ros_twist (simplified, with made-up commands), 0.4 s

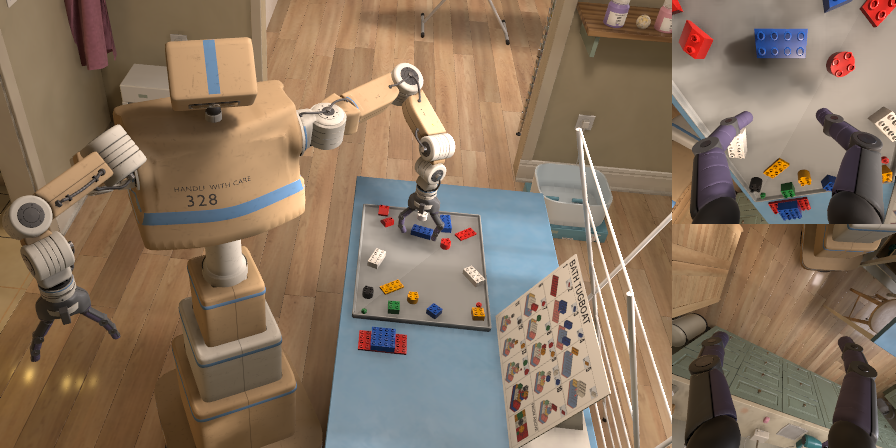R 405 -393 368, 0 0 -100, 0 100 0, 126, tips 0 -74 146, 0 74 147. L 82 573 80, 0 -1 -100, 67 74 -1, 75, tips 0 46 146, 0 -45 147. Base. Camera 1354 -311 1431, -68 33 -66, 40 92 5

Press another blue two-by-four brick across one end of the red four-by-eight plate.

right_twist: {linear: {x: 0.000, y: 0.000, z: 0.000}, angular: {x: 0.00, y: 0.00, z: 0.00}}
right_gripper: {position: 0.126}
right_thumb: {thumb_x: 0.000, thumb_y: 0.000, thumb_z: 0.000}
right_index: {index_x: 0.000, index_y: 0.000, index_z: 0.000}
left_twist: {linear: {x: -0.117, y: 0.105, z: -0.044}, angular: {x: 0.01, y: -0.01, z: -0.08}}
left_gripper: {position: 0.076}
left_thumb: {thumb_x: 0.000, thumb_y: 0.000, thumb_z: 0.000}
left_index: {index_x: 0.000, index_y: 0.000, index_z: 0.000}
cmd_vel: {linear: {x: 0.000, y: 0.000}, angular: {z: 0.000}}
